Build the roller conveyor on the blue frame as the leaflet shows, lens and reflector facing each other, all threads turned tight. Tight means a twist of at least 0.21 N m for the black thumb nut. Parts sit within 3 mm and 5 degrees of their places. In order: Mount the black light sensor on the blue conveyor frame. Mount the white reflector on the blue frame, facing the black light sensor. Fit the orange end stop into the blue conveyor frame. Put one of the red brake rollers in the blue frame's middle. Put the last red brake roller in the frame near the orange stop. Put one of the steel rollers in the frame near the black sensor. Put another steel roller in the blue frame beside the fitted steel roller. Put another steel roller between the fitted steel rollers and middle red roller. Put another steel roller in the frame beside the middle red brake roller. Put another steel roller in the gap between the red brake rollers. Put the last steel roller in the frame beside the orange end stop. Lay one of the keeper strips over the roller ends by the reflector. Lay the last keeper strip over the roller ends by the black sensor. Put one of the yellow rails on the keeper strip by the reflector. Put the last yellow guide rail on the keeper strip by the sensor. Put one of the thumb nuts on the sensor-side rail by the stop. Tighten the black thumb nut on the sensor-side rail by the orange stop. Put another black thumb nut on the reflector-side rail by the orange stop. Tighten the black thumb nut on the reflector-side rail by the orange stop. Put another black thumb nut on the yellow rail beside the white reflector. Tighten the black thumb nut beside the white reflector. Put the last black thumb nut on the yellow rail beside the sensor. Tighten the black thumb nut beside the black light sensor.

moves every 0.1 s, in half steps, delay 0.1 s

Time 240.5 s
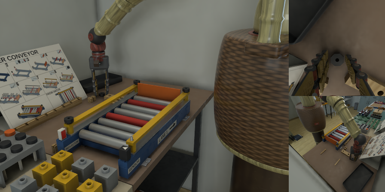C523 R444623565499600500600501506039e515498507

R504496499500500500461
hold
hold
hold
R505494497
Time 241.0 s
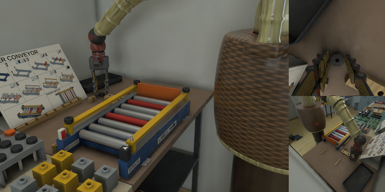C523 R444623565499600500600501506029e515498507

hold
hold
hold
hold
hold
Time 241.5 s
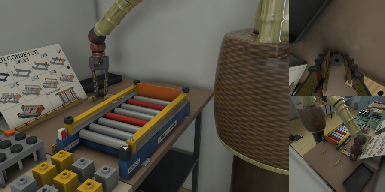C523 R444623564499600500600501506029e515498507

R504480499
R505464497500498500500
R505442491500494500500
R511430481500492500500
R515416464500488500500
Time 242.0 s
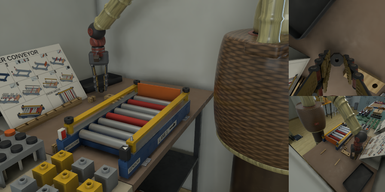C523 R445613563498600501600502510029e515485506

R522414442498484498500
R527424423498484498500
R530440409498484498500
R531454403498484498500
R532462399498484498500
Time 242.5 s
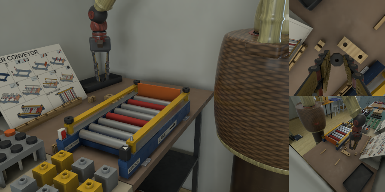C523 R451595542498600501597501525029e517455495

R534472398498486498500
R534478396498486498500
R534482396498484498500
R534486396498484500500
R534490396498484500500
